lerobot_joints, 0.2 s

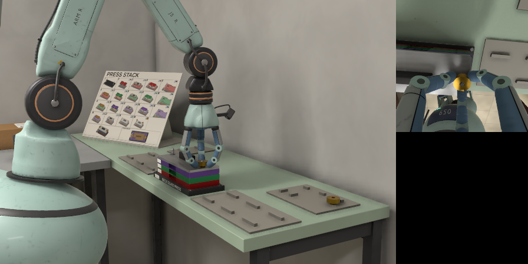R joints 31 7 132 9 33 100, 274 -174 78, 0 0 -100, -74 -67 0, 23, tips 0 -20 145, 18 9 146, -17 10 145. Torso joints 206. Base. Camera -693 -953 374, 76 62 -17, 63 -78 -2
{"j1.pos": 30.7, "j2.pos": 6.7, "j3.pos": 131.9, "j4.pos": 9.5, "j5.pos": 32.7, "j6.pos": 99.7, "grip.pos": 16, "thumb_x.pos": 0.0, "thumb_y.pos": -19.6, "thumb_z.pos": 145.4, "index_x.pos": 17.6, "index_y.pos": 9.5, "index_z.pos": 145.6, "middle_x.pos": -16.7, "middle_y.pos": 9.8, "middle_z.pos": 145.1, "t1.pos": 205.7, "forward.pos": 0.0, "left.pos": 0.0, "turn_left.pos": 0.0}

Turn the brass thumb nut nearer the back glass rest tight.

{"j1.pos": 30.8, "j2.pos": 6.5, "j3.pos": 131.8, "j4.pos": 9.2, "j5.pos": 32.9, "j6.pos": 127.9, "grip.pos": 6, "thumb_x.pos": 0.0, "thumb_y.pos": -6.8, "thumb_z.pos": 139.4, "index_x.pos": -0.2, "index_y.pos": 1.2, "index_z.pos": 135.6, "middle_x.pos": -0.7, "middle_y.pos": -0.1, "middle_z.pos": 136.1, "t1.pos": 205.8, "forward.pos": -0.1, "left.pos": 0.0, "turn_left.pos": 0.0}
